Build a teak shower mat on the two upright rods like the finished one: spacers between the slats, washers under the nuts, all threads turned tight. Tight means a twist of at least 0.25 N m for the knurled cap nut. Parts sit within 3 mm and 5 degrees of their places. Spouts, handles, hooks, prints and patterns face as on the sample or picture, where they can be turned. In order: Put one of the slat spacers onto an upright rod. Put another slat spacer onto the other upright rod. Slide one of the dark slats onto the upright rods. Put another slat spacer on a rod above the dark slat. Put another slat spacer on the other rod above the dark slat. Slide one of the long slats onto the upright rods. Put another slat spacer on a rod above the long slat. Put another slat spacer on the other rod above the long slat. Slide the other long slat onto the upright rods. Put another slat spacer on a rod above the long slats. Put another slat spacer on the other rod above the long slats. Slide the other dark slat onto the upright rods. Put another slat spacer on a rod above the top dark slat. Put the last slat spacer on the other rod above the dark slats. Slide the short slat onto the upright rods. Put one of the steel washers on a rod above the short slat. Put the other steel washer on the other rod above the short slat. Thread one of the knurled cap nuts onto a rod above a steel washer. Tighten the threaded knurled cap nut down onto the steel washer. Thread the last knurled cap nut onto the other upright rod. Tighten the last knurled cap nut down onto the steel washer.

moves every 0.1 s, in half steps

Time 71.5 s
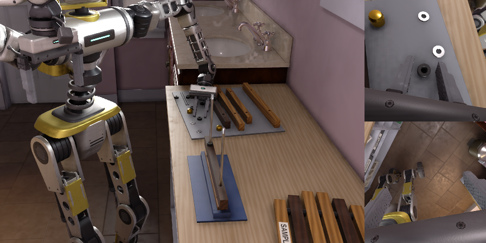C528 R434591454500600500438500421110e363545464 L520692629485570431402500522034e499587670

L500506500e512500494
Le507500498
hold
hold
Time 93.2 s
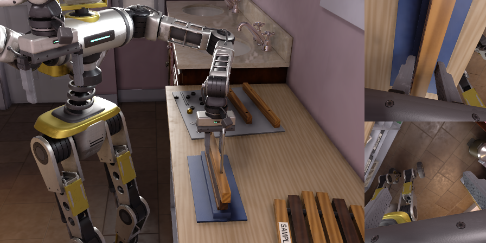C528 R434591454500600500438500421110e363546464 L527670524500600500400500492034e534604596

hold
hold
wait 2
L500480500
L502458501
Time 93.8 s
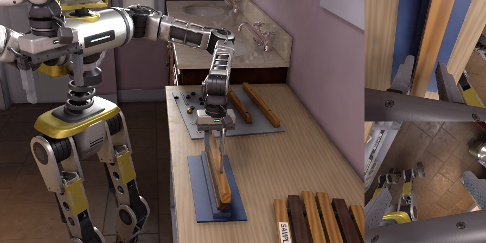C528 R434591454500600500438500421110e363546464 L527667524500600500400500492034e534604596

L508434506
L516416512
L534412525
L552420538
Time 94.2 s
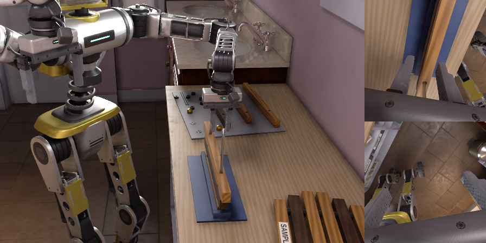C528 R434591454500600500438500421110e363546464 L532650529500600499400500492034e536596600

L560426547
L561430552
L558434560497500500500e499466559
L555438567496500499500
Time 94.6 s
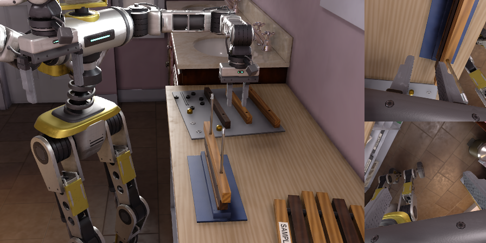C528 R434591454500600500438500421110e363545464 L545635541500600498400500492034e536589611

L549448578493500500500
L540460587492502501500
L527472595488502499500
L514488599487500498500
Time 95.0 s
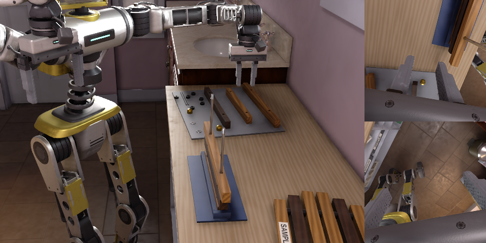C528 R434591454500600500438500421110e363545464 L553627560501600490400500493034e532587630

L501506600486500499500
L489518599483500500500
L479532596483500500500
L472538591483500500500
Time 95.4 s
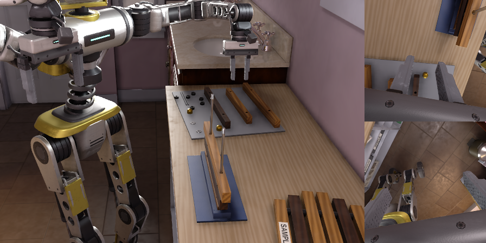C528 R434591454500600500438500421110e363545464 L549632581502597478400500493034e518588654

L467546585483500500500
L462550582481500499500e398490579
L460552582481500499500e391490567
L461552580483502500500e398490551
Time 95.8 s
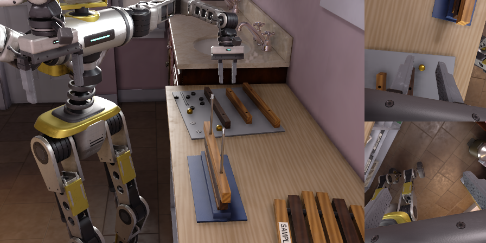C528 R434591454500600500438500421110e363546464 L541643599503593464400500494034e495585672

L459554579483502500500e403488538
L459554579483500500500e403494531
L458552581483500500500
L459552579483500500500
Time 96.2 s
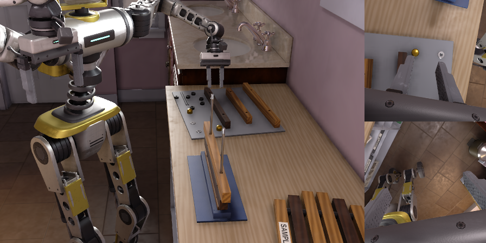C528 R434591454500600500438500421110e363546464 L532654617503588452400500494034e474584679

L459552579483502500500
L459552579483502500500e434526506
Re501498498 L459552579483502500500e437538501
L459552579483502500500
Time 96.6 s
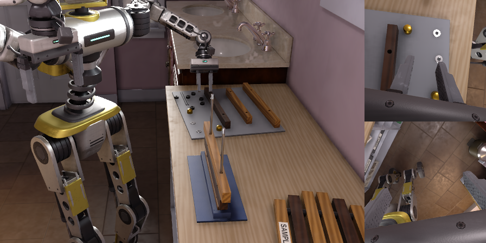C528 R434591454500600500438500421110e363545464 L523666634503580441400500495034e459589680

L459552579484502498500
L462550576484502498500e480520497
L467544565486500499500
L473534554490500500500
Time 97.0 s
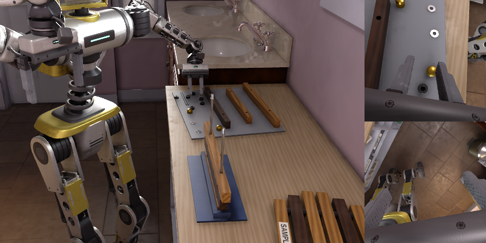C528 R434591454500600500438500421110e363546464 L515676649504573432400500495034e454595679

L480524537493502500500
L488514523496502499500
L496508512
L498504506
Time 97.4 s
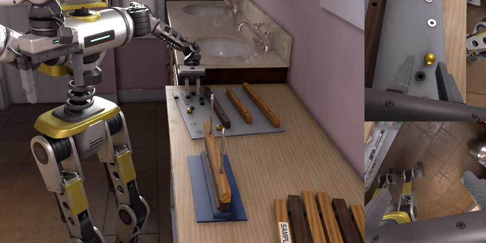C528 R434591454500600500438500421110e363546464 L513679654503571429400500495034e453599678

hold
hold
L499518502
L499538502
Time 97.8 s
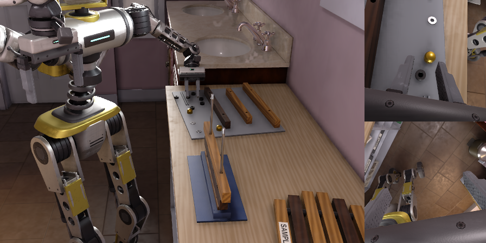C528 R434591454500600500438500421110e363546464 L513682654503571429400500496034e454600678

L499550502
L500552500
L500542500
L500528500
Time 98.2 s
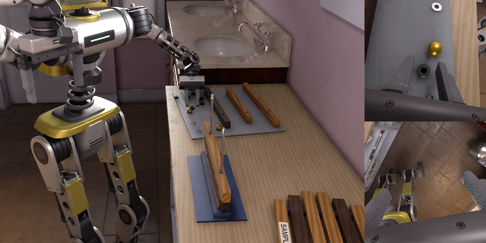C528 R434591454500600500438500421110e363546464 L513691654503571429400500496034e457606677

L500514500
L502506501
hold
hold
hold
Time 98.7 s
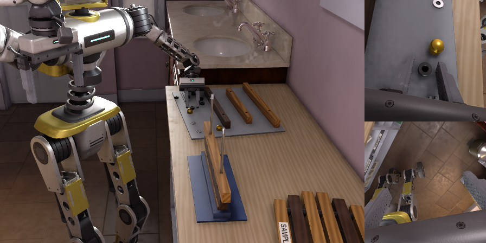C528 R434591454500600500438500421110e363546464 L513693654503571430400500496034e458608677

L500500500500500500480
hold
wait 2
L498500499500500500493
L498500499500500500504
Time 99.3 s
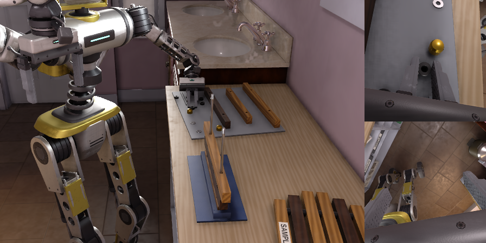C528 R434591454500600500438500421110e363546464 L513693654503571429400500496019e458608677

hold
hold
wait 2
L500482500
L500460500
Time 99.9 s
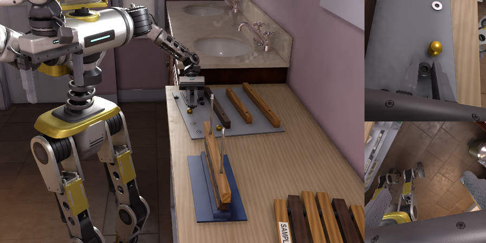C528 R434591454500600500438500421110e363546464 L513690654503571430400500496019e457607677

L502434491
L503418475
L508422449500504500500
L510434426499506502500e508442506
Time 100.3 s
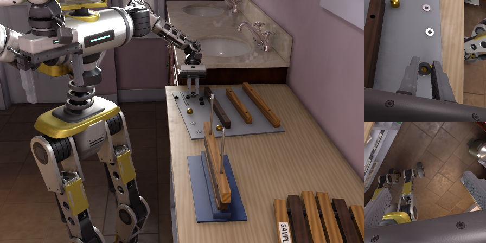C528 R434591454500600500438500421110e363546464 L514674646502571430400500497019e453596679

L514444411497508500500
L513450405498508499500
L513450405500506500500
L512450407500506500500
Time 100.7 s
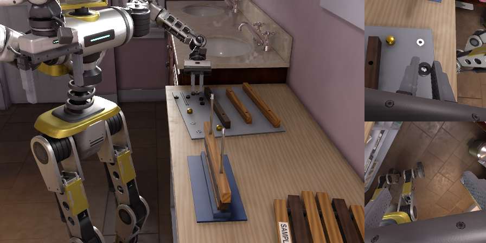C528 R434591454500600500438500421110e363546464 L517663626498571430400500503019e457586680

L513450405497508500500
L514450406497508500500
L514450406500506500500
L514450406500506500500e550498497
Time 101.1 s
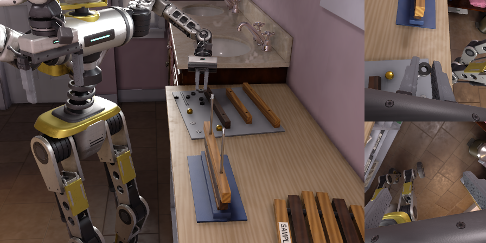C528 R434591454500600500438500421110e363546464 L520652605494571430400500508019e467582679

L512450407498506499500
L513450408498506499500
L514450406500508500500
L514450406500508500500
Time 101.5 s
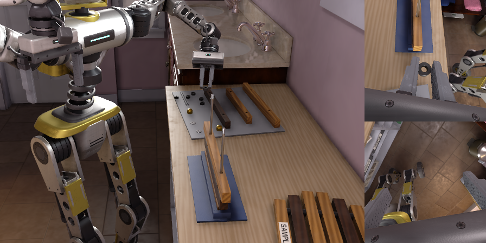C528 R434591454500600500438500421110e363546464 L523641585490571430401500514019e481583677

L513450405500506500500
L512450407499506502500
L513452408499506502500
L514454413498506499500
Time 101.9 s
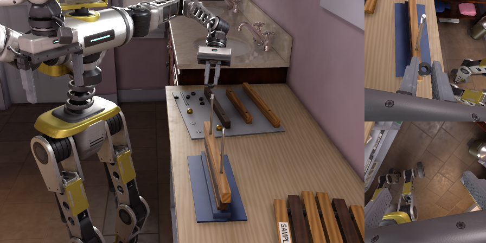C528 R434591454500600500438500421110e363546464 L525630565486571431402500519019e500585669

L511460424498506499500
L509466437
L506476455500502500500
L505484474
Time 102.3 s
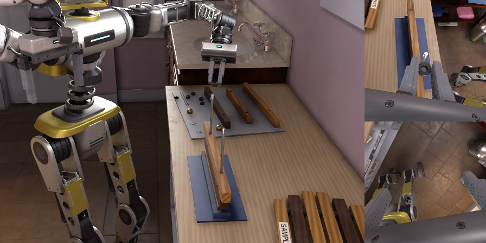C528 R434591454500600500438500421110e363546464 L527624552484571431402500522019e513588659

L502492487
hold
L501500498
hold
L500500500
hold
L498502499
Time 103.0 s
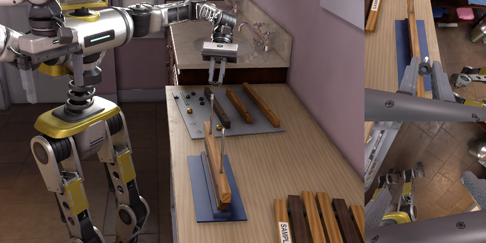C528 R434591454500600500438500421110e363546464 L527623551485571431402500522019e515588658

L493508485
L489514472
L488516469
L491516476
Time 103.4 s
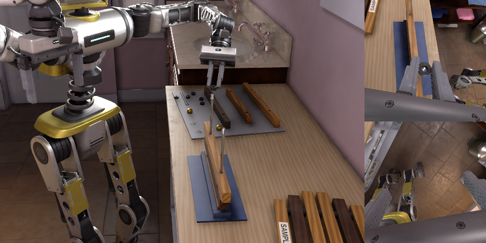C528 R434591454500600500438500421110e363546464 L526625546484571431402500522019e518590655

L494514488
L498514496
L498514499
L500516500
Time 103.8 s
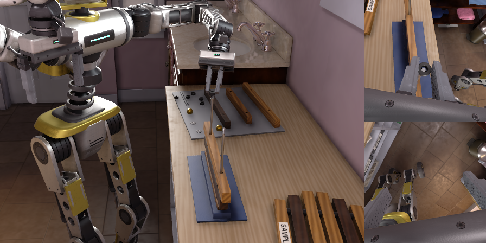C528 R434591454500600500438500421110e363546464 L525629545484571431402500522019e519590653

L500532500
L500552500
L500572500e505504496
L502584501
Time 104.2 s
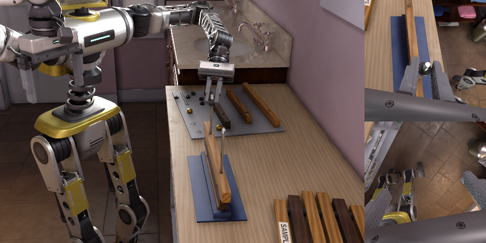C528 R434591454500600500438500421110e363546464 L525639545484571431402500522019e519592653

L502588501
L499588502
L500574500
L500558500
